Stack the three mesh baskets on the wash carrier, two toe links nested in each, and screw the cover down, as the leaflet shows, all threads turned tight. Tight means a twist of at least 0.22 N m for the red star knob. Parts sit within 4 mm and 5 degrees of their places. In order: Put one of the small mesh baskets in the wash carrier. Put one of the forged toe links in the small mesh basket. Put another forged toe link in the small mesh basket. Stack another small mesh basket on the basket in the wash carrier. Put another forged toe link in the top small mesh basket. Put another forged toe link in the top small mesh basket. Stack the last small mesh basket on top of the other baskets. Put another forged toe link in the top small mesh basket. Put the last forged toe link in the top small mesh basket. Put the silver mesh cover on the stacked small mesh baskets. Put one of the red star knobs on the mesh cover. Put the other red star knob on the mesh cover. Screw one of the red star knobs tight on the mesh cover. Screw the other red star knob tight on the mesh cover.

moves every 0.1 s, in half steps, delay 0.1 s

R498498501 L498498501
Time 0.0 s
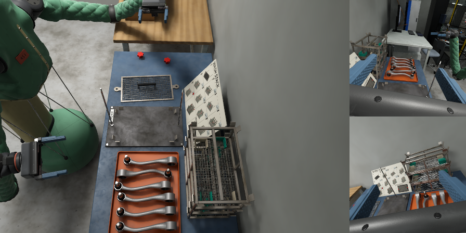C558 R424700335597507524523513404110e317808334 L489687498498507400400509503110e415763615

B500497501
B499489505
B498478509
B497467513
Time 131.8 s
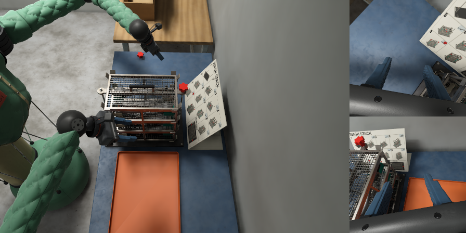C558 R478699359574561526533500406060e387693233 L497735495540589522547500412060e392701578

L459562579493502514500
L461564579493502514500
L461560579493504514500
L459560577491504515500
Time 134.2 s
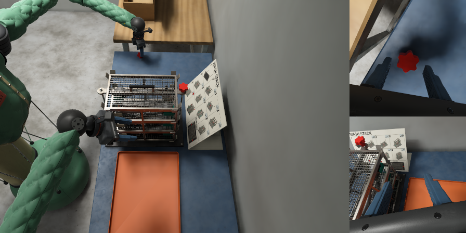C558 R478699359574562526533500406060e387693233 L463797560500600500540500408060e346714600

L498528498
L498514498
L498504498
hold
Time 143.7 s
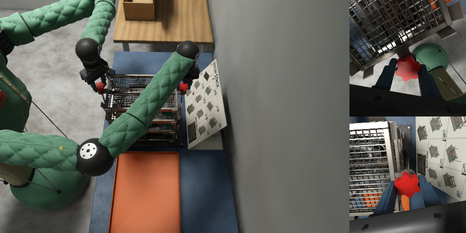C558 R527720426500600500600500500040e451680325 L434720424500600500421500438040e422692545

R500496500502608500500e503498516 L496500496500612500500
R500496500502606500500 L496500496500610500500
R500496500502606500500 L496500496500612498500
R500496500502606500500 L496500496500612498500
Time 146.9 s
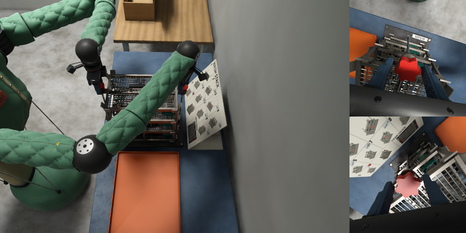C558 R527720426500600500463500407054e450674325 L434720423500600499481501598054e422691545

R498498500500392498500 L498496498500392500500
R498498498500392500500 L498498496500394500500e496486504
R498496498500392500500 L498498498500394500500
R498496498500394500500 L498496500500394500500
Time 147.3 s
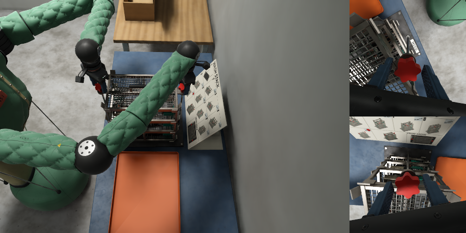C558 R527720426500600500543500410054e450677325 L434721423500600500416500554054e421685546

R498496498502394498500 L498496498498392500500e494484504
R496498500502394498500 L498496498498392500500
R496498498500394500500 L496496498500394500500
R498498498500392500500 L498498498500392502500e496482500
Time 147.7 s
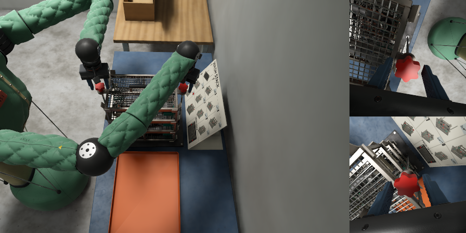C558 R527720426500600501595500467054e450679325 L434720423500600499403500477054e419680547

R498496498500392498500 L498498498500392502500
R498496498500392498500 L498496498500392500500
R498496498500392500500 L498496498500392500500
R498496498500394500500 L498498498500394500500e494480502
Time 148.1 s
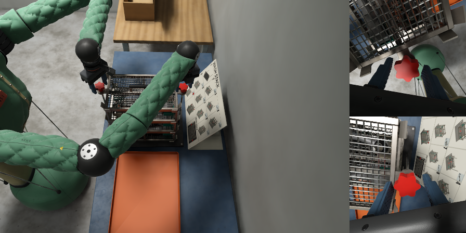C558 R527720426500600501584500554054e451681325 L434720423500600499458499409054e417673547

R498498498500392498500 L498498498500392500500
R496498498500396498500 L496496498500396500500
R498496498500392500500 L498496498500392500500e494478500
R498496500500394500500 L498498498500394500500
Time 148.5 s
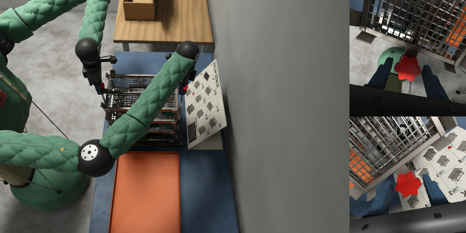C558 R527720426500600501528499596054e451682325 L434720423500600499527499404054e416669548

R498498498500422500500 L498496498500422500500
R498498498500464500500 L498498498500464500500
hold
hold
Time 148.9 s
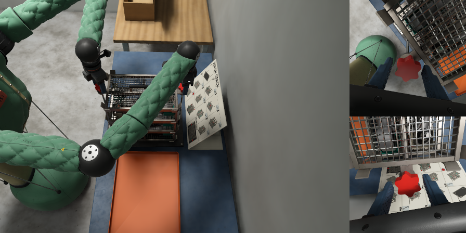C558 R527720426500600501482499598054e451683326 L434720423501600500567499426054e415664547

R496498498500502498460 L498496498500502500460
R496496498500502498460 L496496496500502500460
R498496498500510500460 L496496496500510500460
R498496498500544502460e503500518 L496498498500546500490
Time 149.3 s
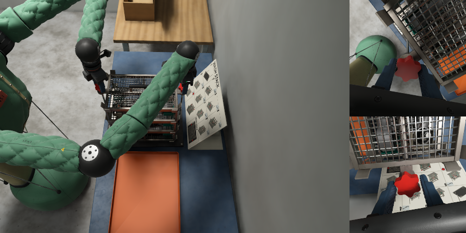C558 R527720426500600500486500599041e451682326 L434720423500600499565499424041e415664547

R498496498500582500490 L496498498500584500490
R498496498500604500490 L498498498500602500490e512536497
R498496498502608502490 L498496496500606500500
R498496498502606500500 L498496496500608498500
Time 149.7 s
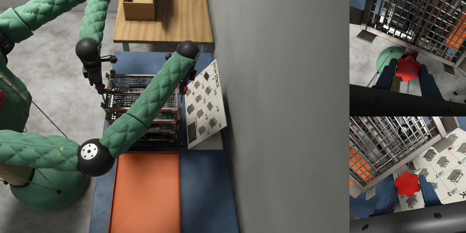C558 R527720426500600500545500589040e451681325 L434720424500600499511499401040e416668548

R498496498502606502500 L498496496500608498500e510536499
R498496498502608502500 L498496496500608498500
R498496500502608500500 L498496496500608498500
R498496500502608500500 L498496496500610498500
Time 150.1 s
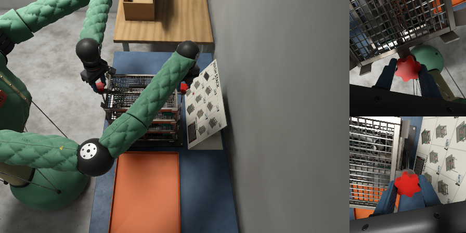C558 R527720426500600500595500530040e451680325 L434720424500600500436499423040e417674547

R498496500502606500500 L498496496500608498500e508532500
R500496500502608500500 L496496496500610498500
R500496500502608500500 L496496496498608498500
R500496500502610500500e503498516 L496496496498610498500e506534498
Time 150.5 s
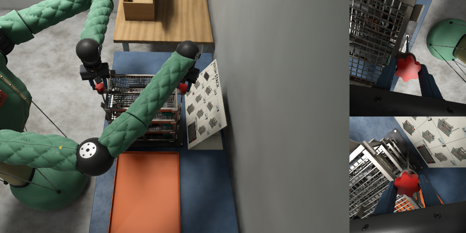C558 R527720426500600500588500453040e451679325 L434720424499600500400499493040e419680547

R500496500502608500500 L496496496498608498500
R500496498502608500500 L496496496498610498500
R500496498502608500500 L496496496498608498500
R500496498502610500500 L496496496498610498500e504532500
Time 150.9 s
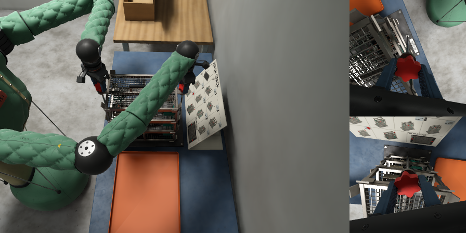C558 R527720426500600500526500403040e450677325 L434720424500600500427500568040e421685546

R500496498502606500500 L496496496498606498500
R500496498502606500500 L496496496498606498500
R500496498502606500500 L496496496498608500500
R500496498502610500500e503496516 L496496496498610500500e502530500
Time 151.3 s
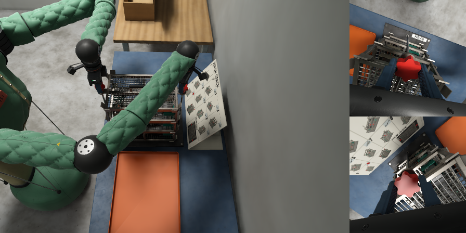C558 R527720426500600500449500414040e450675325 L434721424500600500496500600040e422690545

R500496498502610500500 L496496496498610500500
R500496498502610500500 L496496496498610500500
R500496496502606500500 L496496496498608500500
R500496496502608500500 L496496496498610500500e502528498
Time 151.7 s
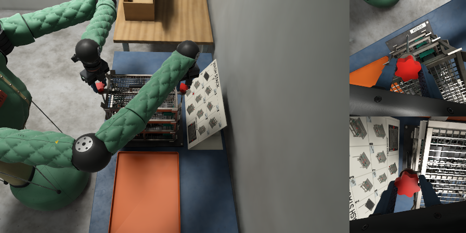C558 R527720427500600500403500478040e449672326 L434721424501600500570500571040e423695544

R500496496502600500500 L496496498500602500500
R500494496502566500500 L496496498500564500500
L496496498498522500500
hold
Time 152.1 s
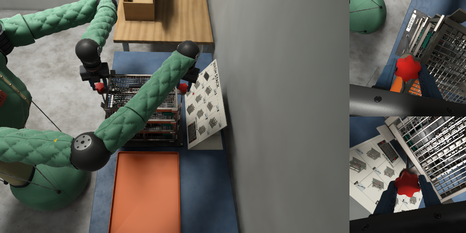C558 R527720427500600500406500535040e449670325 L434721423500600499598500520040e423699543

hold
R498494496500500500514e503512514 L496496498500498500514e496496504
R498494496500494500500e505510518 L496496498500492500500e493476508
R498494496502464500500 L496496498500464500500e491464513
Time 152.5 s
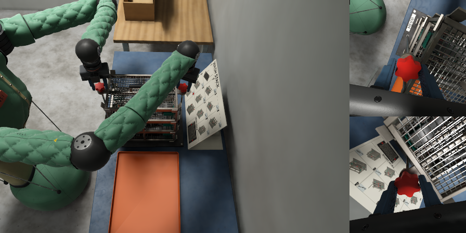C558 R527720427500600500406500534041e449670326 L434721423500600500598500522054e423695544

R498494496502432498500 L498496498498432500500
R498500498500410498500 L498496496498412500500e494484506
R500498500500400500500 L498496498500400502500
R498498500500394500500 L498496498500394502500
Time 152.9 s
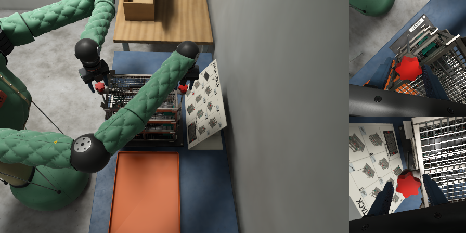C558 R527720426500600501401500483054e449672325 L434720423501600499574500567054e421690545

R498498498500394498500 L498498498500394500500e496486504
R498496498500394498500 L498498498500394500500
R496496498500392498500 L498496498500392500500e495484508
R496498498500392498500 L498498498498392500500
